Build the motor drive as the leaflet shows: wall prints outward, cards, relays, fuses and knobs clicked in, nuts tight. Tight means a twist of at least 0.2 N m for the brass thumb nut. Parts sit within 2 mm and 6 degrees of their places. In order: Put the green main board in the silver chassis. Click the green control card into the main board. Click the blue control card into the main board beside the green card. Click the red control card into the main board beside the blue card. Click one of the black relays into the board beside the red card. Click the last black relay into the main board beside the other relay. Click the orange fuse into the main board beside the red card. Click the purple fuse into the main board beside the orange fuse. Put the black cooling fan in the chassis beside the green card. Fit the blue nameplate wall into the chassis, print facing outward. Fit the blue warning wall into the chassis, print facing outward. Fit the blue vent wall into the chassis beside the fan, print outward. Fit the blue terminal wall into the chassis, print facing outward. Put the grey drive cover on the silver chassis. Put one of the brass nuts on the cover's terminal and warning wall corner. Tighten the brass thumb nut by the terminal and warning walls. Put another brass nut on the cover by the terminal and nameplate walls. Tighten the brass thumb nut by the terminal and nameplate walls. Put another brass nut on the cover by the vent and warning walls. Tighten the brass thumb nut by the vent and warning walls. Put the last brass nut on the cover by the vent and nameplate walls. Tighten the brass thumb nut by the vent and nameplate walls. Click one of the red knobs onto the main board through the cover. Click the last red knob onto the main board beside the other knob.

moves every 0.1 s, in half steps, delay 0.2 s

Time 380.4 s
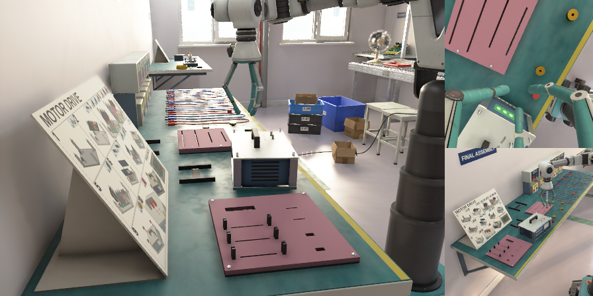C519 R519557514502600500600498507037t500475699i522512699m478513699e556479594

R487520656501486502500
R487520656501488502500
R489520649501488502500
R488518636501488502500
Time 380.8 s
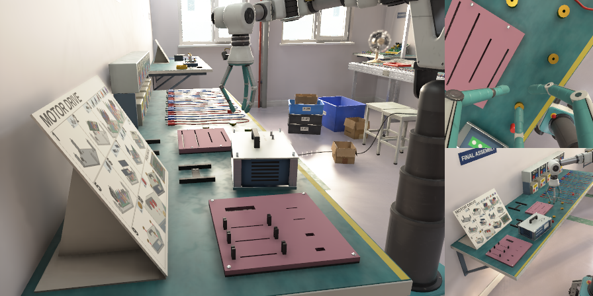C519 R516561542501600500599499516037t500475699i522512699m478513699e569476611

R489516615503490501500
R493514596503492501500
R494516583501492502500
R494520577501492502500
